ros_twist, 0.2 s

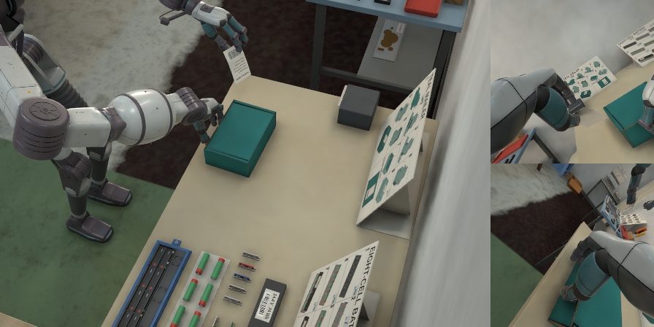R 656 -42 866, 22 -1 -98, -10 99 -4, 70, tips 22 13 153, 30 103 154, 6 103 154. L 660 167 1052, 57 -8 -82, -80 13 -58, 27, tips 22 -33 153, 30 -81 155, 5 -81 154. Base. Camera 1244 -1191 2352, -23 57 -79, 94 35 -3

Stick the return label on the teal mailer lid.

right_twist: {linear: {x: 0.049, y: -0.017, z: 0.002}, angular: {x: 0.00, y: 0.01, z: 0.09}}
right_gripper: {position: 0.070}
right_thumb: {thumb_x: 0.000, thumb_y: 0.000, thumb_z: 0.000}
right_index: {index_x: 0.000, index_y: 0.000, index_z: 0.000}
right_middle: {middle_x: 0.000, middle_y: 0.000, middle_z: 0.000}
left_twist: {linear: {x: 0.000, y: 0.000, z: 0.000}, angular: {x: 0.00, y: 0.00, z: 0.00}}
left_gripper: {position: 0.028}
left_thumb: {thumb_x: 0.000, thumb_y: 0.000, thumb_z: 0.000}
left_index: {index_x: 0.000, index_y: 0.000, index_z: 0.000}
left_middle: {middle_x: 0.000, middle_y: 0.000, middle_z: 0.000}
cmd_vel: {linear: {x: 0.000, y: 0.000}, angular: {z: 0.00}}
